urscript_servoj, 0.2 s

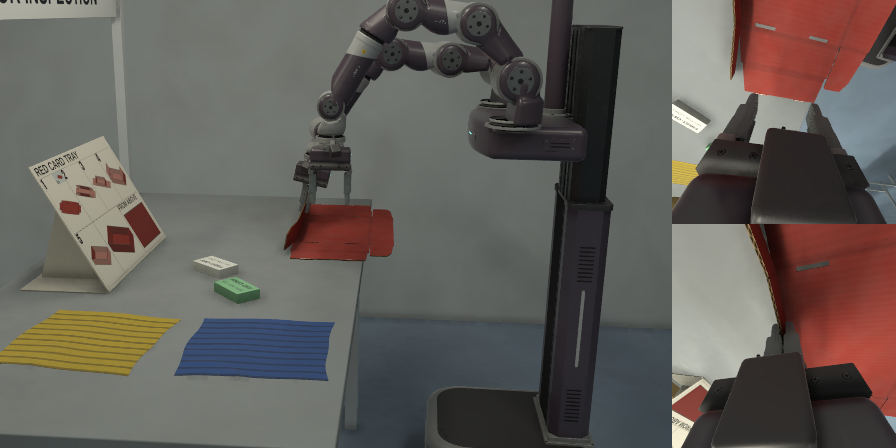R joints -15 81 -9 74 -8 21 109, 592 -60 44, 22 1 -98, -97 -5 -22, 6. L joints 5 39 30 81 0 30 -92, 487 225 140, 0 0 -100, -100 -6 0, 70. Torso joints 787. Base. Camera 266 2083 580, 11 -96 -26, -99 -11 1
servoj([-0.2569, 1.4223, -0.1632, 1.2966, -0.1319, 0.3697, 1.8979]) # right
rq_move(237) # right
servoj([0.0852, 0.6736, 0.5181, 1.4213, 0.0053, 0.5247, -1.6043]) # left
rq_move(64) # left
set_torso([0.787])
set_base([0.000, 0.000, 0.0000])

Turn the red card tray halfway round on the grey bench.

servoj([-0.2503, 1.4790, -0.1897, 1.1917, -0.0984, 0.4680, 1.8566]) # right
rq_move(243) # right
servoj([0.0849, 0.6759, 0.5168, 1.4186, 0.0051, 0.5269, -1.6039]) # left
set_base([0.000, 0.000, 0.0002])
